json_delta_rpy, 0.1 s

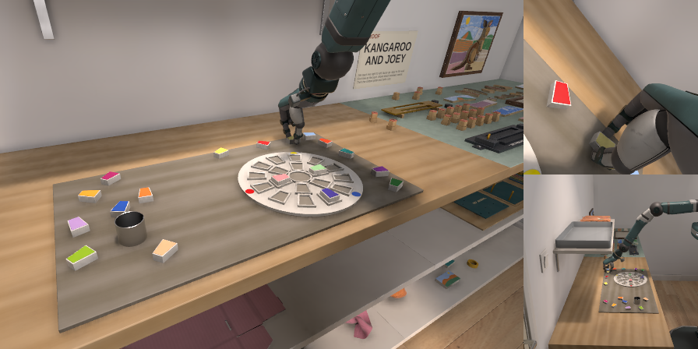R 730 -105 22, 3 -13 -99, 100 0 3, 7, tips 15 30 125, 16 60 126, 7 44 67. Base. Camera 134 352 318, 74 -46 -48, -51 -86 4

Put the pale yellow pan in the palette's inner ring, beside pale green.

{"arm": {"position": {"x": -1.3, "y": 1.0, "z": -0.5}, "rotation": {"roll": -6.9, "pitch": -1.0, "yaw": 7.4}, "grip": 0.00}}
